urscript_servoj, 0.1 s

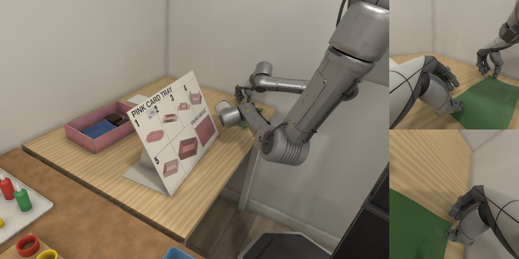R joints 15 15 -27 79 -12 -62 28, 626 -270 27, -4 -31 -95, 100 3 -5, 29, tips 15 28 134, 25 73 135, 7 73 135, -12 74 131. L joints 10 6 -39 78 35 -16 19, 569 -78 36, 9 -71 -70, -93 18 -31, 30, tips 15 -27 135, 25 -74 135, 6 -74 136, -11 -74 131. Torso joints 940. Base. Camera -32 847 630, 56 -63 -54, -71 -70 7
servoj([0.2576, 0.2579, -0.4752, 1.3839, -0.2041, -1.0900, 0.4958]) # right
rq_move(183) # right
set_thumb([0.015, 0.028, 0.134]) # right
set_index([0.025, 0.073, 0.135]) # right
set_middle([0.007, 0.073, 0.135]) # right
set_ring([-0.012, 0.074, 0.131]) # right
servoj([0.1827, 0.1009, -0.6889, 1.3671, 0.6080, -0.2706, 0.3268]) # left
rq_move(181) # left
set_thumb([0.015, -0.027, 0.135]) # left
set_index([0.025, -0.074, 0.135]) # left
set_middle([0.006, -0.074, 0.136]) # left
set_ring([-0.011, -0.074, 0.131]) # left
set_torso([0.940])
set_base([0.000, 0.000, 0.0000])

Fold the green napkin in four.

servoj([0.2545, 0.2603, -0.4730, 1.4067, -0.2009, -1.1082, 0.4889]) # right
servoj([0.1866, 0.1117, -0.6981, 1.3861, 0.6092, -0.2853, 0.3274]) # left
rq_move(182) # left
set_thumb([0.014, -0.027, 0.135]) # left
set_base([0.000, 0.000, -0.0001])
